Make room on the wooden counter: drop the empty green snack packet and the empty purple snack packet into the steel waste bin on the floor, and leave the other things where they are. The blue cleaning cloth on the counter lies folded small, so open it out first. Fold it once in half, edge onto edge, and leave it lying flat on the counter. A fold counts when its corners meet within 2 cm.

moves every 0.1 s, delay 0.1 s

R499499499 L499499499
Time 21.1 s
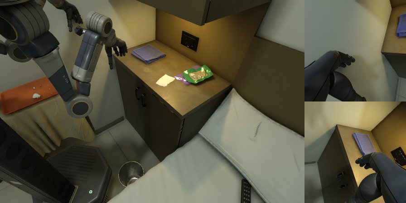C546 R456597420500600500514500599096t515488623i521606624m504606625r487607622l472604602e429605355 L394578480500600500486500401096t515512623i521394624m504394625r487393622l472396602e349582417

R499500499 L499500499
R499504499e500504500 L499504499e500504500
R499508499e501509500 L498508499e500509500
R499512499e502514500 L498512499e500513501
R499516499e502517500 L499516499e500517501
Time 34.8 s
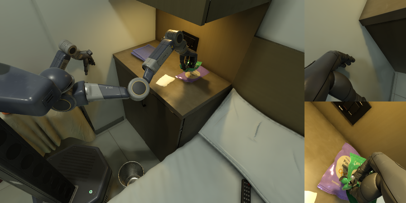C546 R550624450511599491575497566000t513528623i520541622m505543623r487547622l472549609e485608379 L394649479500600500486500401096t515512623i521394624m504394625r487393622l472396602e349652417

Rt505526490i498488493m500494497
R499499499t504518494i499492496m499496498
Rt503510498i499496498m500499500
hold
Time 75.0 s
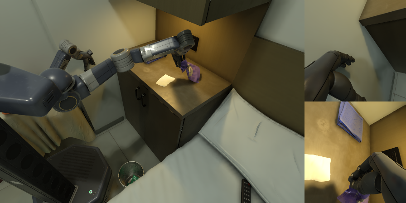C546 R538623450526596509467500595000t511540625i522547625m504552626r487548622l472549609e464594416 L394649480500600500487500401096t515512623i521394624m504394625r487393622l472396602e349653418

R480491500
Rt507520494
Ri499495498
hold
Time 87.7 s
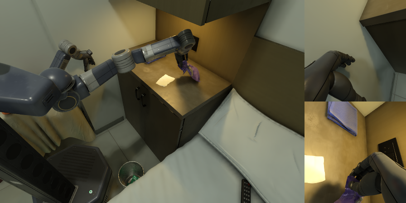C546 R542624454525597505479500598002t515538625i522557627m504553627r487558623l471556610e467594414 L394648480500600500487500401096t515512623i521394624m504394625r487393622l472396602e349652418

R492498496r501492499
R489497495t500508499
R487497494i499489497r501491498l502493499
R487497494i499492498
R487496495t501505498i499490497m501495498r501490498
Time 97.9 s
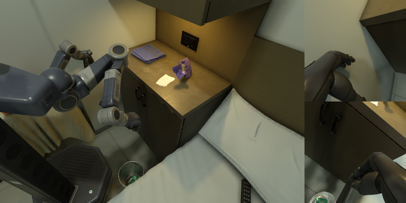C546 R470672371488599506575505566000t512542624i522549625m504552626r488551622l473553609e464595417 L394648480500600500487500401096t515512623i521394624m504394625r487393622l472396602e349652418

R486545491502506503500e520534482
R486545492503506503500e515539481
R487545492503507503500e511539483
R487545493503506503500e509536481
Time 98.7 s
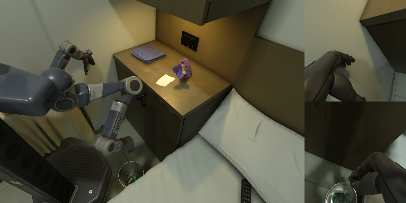C546 R460713366480596519586508551000t512542624i521548625m504552626r488551622l473553609e474626399 L394648480500600500487500401096t515512623i521394624m504394625r487393622l472396602e349652418

R493547500505506504500e498529480
R493547501505506503500t502502499e492532484
R493547501505506503500e482538493
R494543500504506503500e476538499
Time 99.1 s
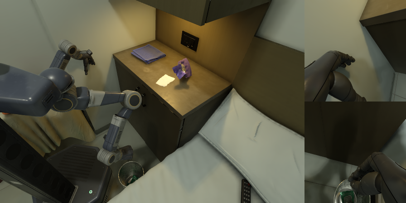C546 R456734367476593528590510543000t512542624i521548625m504552626r488551622l473553609e470641392 L394648480500600500487500401096t515512623i521394624m504394625r487393622l472396602e349652418

R496526500503504502500t502503499m500498499e483523500
R499508500
hold
Ri501502500m501498499
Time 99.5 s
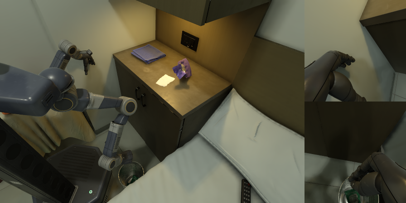C546 R456741367476592531591510540000t512542623i521548625m503552626r488551622l473553609e466647392 L394648480500600500487500401096t515512623i521394624m504394625r487393622l472396602e348652418

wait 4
Ri500503501
hold
hold
Ri501502500
hold
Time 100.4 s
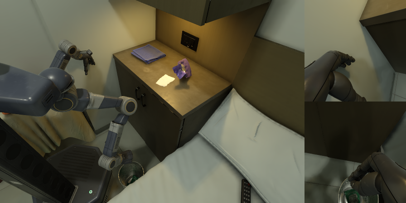C546 R456741367476592531591510540000t512542623i522548625m504552626r488551622l473553609e466647392 L394648480500600500487500401096t515512623i521394624m504394625r487393622l472396602e348652418

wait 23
Rt501502499
hold
hold
R506478497496497497500t501502499i501505501l500501500
R514456495493494493500t501499500i502506501m500500499r500502500l500503500e507475521
R517448495492493492500t501488501i501516502m500512501r500511500l500510500e508469523
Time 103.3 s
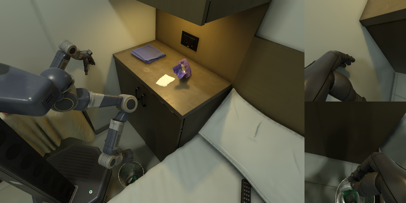C546 R459732366479595525590508544000t512541623i522548625m504551626r488552621l473554609e467642396 L394648480500600500487500401096t515512623i521394624m504394625r487393622l472396602e348652418

R516449495493493492500t501493501i501509501m500505500r500505500l500505500e505471522
R517449497493494493500t501488501i500514501m500511500r500511500l500507500e501471522
R517449500494495494500t501497500i499505499m500502499r500503500e499470523
R518449503495495494500t501490500i499511499m500510499r500510500l500509500e497469522
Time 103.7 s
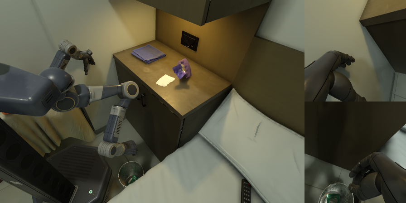C546 R467710364488598513586504551017t513530624i523563627m504562625r488562621l472562609e468629406 L394648480500600500487500401096t515512623i521394624m504394625r487393622l472396602e349652418

R517453505496496495500t501491500i499509499m500509500r500510500l500510500
R510471503498498497500i499508500l500510500e487493519
R503490501t501497500r500504500e480518514
Re476529511
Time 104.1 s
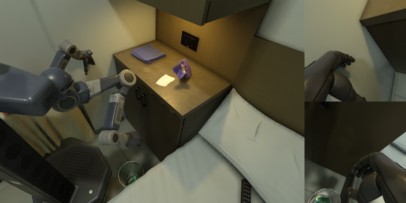C546 R472697366492599509584502554034t514522624i522572626m504570625r488572622l472573609e463626414 L394648480500600500487500401096t515512623i521394624m504394625r487393622l472396602e349653418

Ri499500500e474530509
Re473530506
R502492501500500499500m500502500r500501500l500501500e476522506
R510472505499499498500t500499500
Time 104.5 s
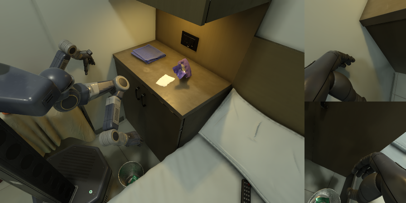C546 R472696366492599509584501554034t515522624i521572626m504571625r488572622l472574609e452637417 L394648480500600500487500401096t515512623i521394624m504394625r487393622l472396602e349652418

R516456510498498497500m500501500
R518452513499498497500i500501500e497479514
R518452513499498497500e499478512
R519452513499499497500e498478511
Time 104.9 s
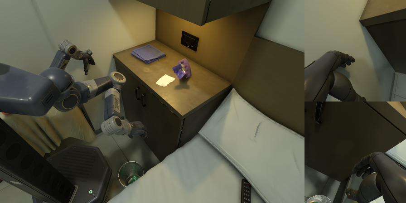C546 R480676371497600507582499557036t514521624i521572626m504572625r488573622l472574609e450630423 L394648480500600500487500401096t515512623i521394624m504394625r487393622l472396602e349652418

R519452514500499497500e499477510
R518452514500499497500e499478509
R518453514499498497500e498479508
R519453515499498497500e498479507
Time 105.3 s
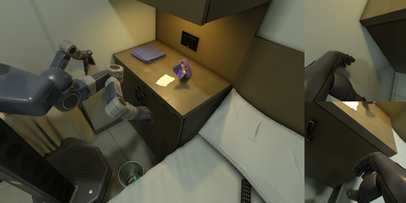C546 R489655378501600505581496558036t514521624i521572626m504572625r488573622l472574609e449620426 L394648480500600500487500401096t515512623i521394624m504394625r487393622l472396602e349652418

R520454516499497497500e499478505
R520456520499494497500e499480504
R521458524499490497500e500478502
R522462527499486497500
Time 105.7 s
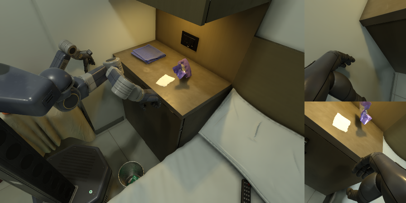C546 R498636387504600504575494566036t514521624i521572626m504572625r488573622l472574609e449611428 L394648480500600500487500401096t515512623i521394624m504394625r487393622l472396602e349653418

R523468530499484498500
R521474530499483498500e501482501
R519479529499482498500e501483500
R518483528499481498500e502485499
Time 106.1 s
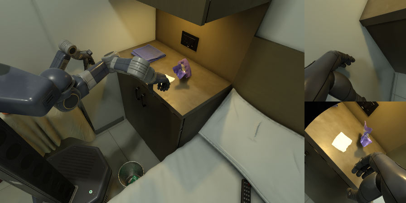C546 R508624401506600503556495583036t514521624i521573626m504572625r488573622l472574609e450603428 L394648480500600500487500401096t515512623i521394624m504394625r487393622l472396602e349653418

R517485528499481498500e503486498
R516487527499482498500e505487496
R516487527499482498500e506488495
R516488527499482498500e507489494
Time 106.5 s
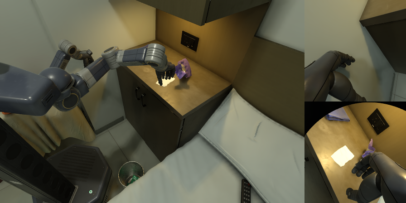C546 R516618413507600502530496595036t514521624i521573626m504572625r488573622l472574609e452597426 L394649480500600500487500401096t515512623i521394624m504394625r487393622l472396602e348653417

R515488528499482498500
R515489528499482498500
R515490527499482497500
R514492528499482497500
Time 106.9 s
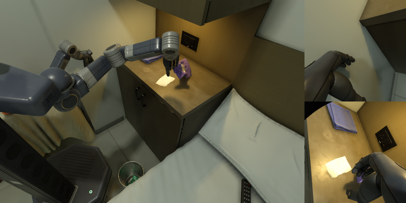C546 R523613426510600502502498600036t514521624i521573626m504572625r488573622l472574609e457592422 L394648480500600500487500401096t515512623i521394624m504394625r487393622l472396602e348652418

R514493529499482497500
R514493529500482497500
R511495523500485497500
R505497512500492498500
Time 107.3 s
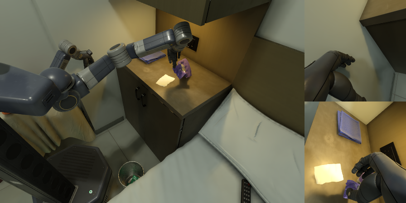C546 R529611438513599503476500597036t514521624i521573626m504572625r488573622l472574609e464588416 L394648480500600500487500401096t515512623i521394624m504394625r487393622l472396602e348652417

hold
hold
hold
R501506499502494496500t501501501i500499500
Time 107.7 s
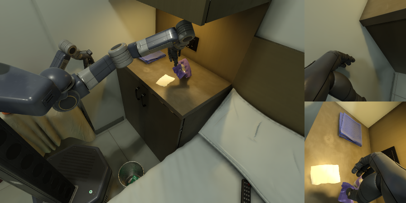C546 R530611439513599503474500597036t514521624i521573626m504572625r488573622l472574609e464588415 L394648480500600500487500401096t515512623i521394624m504394625r487393622l472396602e348652417

R504513499503489492500t501500500i500498500r500499500l500499500
R504516499503489491500t500501500i500499500m500499500e500509503
R503516500503491492500
R503517501502494495500
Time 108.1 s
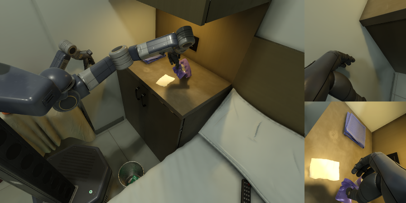C546 R532617440524596511460500592034t515522624i521571626m504571625r488572622l472574609e464592417 L394648480500600500487500401096t515512623i521394624m504394625r487393622l472396602e348653418

R503517501
R503519501
R503515502
R501510501
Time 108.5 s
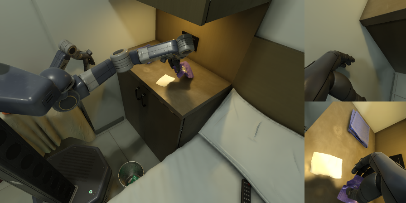C546 R534625441525596512458500591034t515522624i521571626m504571625r488572622l472574609e464597417 L394648480500600500487500401096t515512623i521394624m504394625r487393622l472396602e348652418

hold
hold
Rt500504500i500494500m500496500r500496500l500496500
Rt500505500m500495500r500495500l500495500
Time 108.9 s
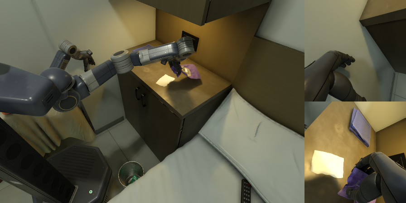C546 R534626441525596512458500591033t515523624i521570626m504570625r488571622l472573609e464597417 L394648480500600500487500401096t515512623i521394624m504394625r487393622l472396602e349652418

Ri500493500m500495500r500495500l500495500
R499499499t500504500i500493500m500495500r500495500l501495500
Rt500504500i500493500m500495500r500495500l501495500
Rt500504500i500493500m500495500r500495500l500495500
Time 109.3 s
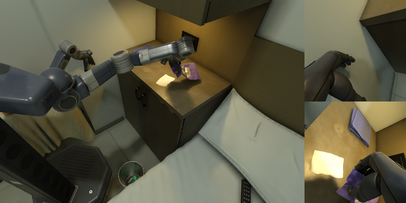C546 R534626441525596512458500591019t515528624i521561626m504564626r488564622l473566609e464597417 L394648480500600500487500401096t515512623i521394624m504394625r487393622l472396602e349652418

Rt500504500i500493499m500495500r500495500l500495500
Rt500504500i500493499m500495500r500495500l500495500
Rt500504500i500494500m500495500r500495500l500495500
Rt500505500i500495500m500494500r500495500l500495500
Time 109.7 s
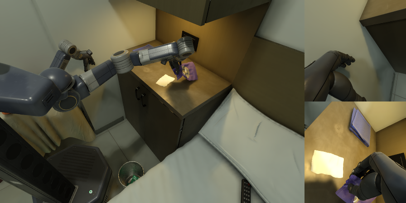C546 R534626441525596512458500591007t515533624i521553626m504558626r488558622l472560609e464597417 L394648480500600500487500401096t515512623i521394624m504394625r487393622l472396602e348652418

Rt500505500i500494499m500494500r500495500l500495500
Rt500505500i500494499m500494500r500495500l500495500
Rt500505500m500494500r500495500l500495500
Rt500506500m500494499r500495500l500494500
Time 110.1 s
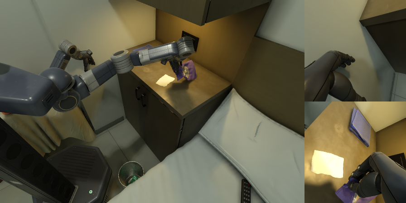C546 R534626441525596512458500591000t515536625i521549625m504551626r488552622l472554609e464597417 L394648480500600500487500401096t515512623i521394624m504394625r487393622l472396602e348653418

Rt500507499r500495500l501495500
Rt501508498i500496499
Rt501513496i499493498m500496498
Rt502518493i499490496m500494497
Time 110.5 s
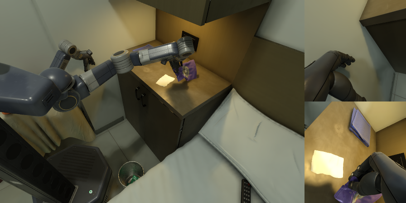C546 R534626441525596512458500591000t515537625i521549625m504549626r488548622l473549609e464597417 L394648480500600500487500401096t515512623i521394624m504394625r487393622l472396602e348653418

R498497498t502518493
R497495497t502519493
R496493497
R496493497
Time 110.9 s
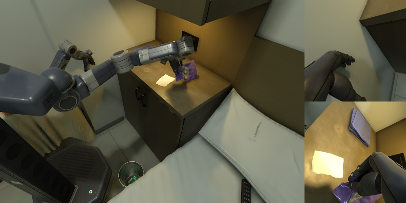C546 R534625440525596512458500591000t515538625i522548625m503547625r488547622l473549609e464597417 L394648480500600500487500401096t515512623i521394624m504394625r487393622l472396602e348653418

R496493497
R497493496
R497493496m501496498
R496493496
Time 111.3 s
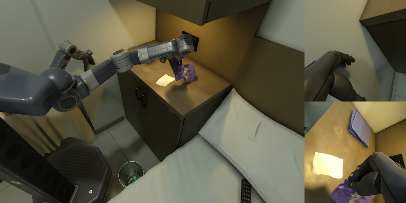C546 R533622439525596512458500591000t515538625i522548625m503547625r488547622l473549609e464596417 L394648480500600500487500401096t515512623i521394624m504394625r487393622l472396602e348653418

R496494497
R496493497
R497494497
R497494497
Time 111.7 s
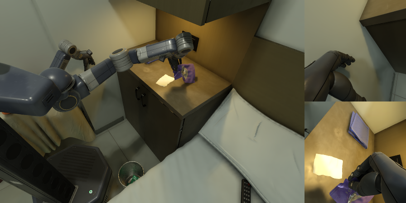C546 R532620438525596512458500591000t515538625i522548625m504547625r488547622l473549609e463595417 L394648480500600500487500401096t515512623i521394624m504394625r487393622l472396602e348653418

R497493496
R496493496
R496494497
R496494497
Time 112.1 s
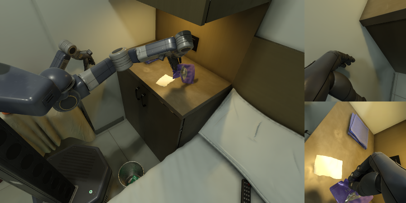C546 R531618437525596512458500591000t515538625i522548625m504547625r488547622l473549609e463594418 L394648480500600500487500401096t515512623i521394624m504394625r487393622l472396602e348653418

R497495498
hold
hold
hold
R495495495500503500500e497496503
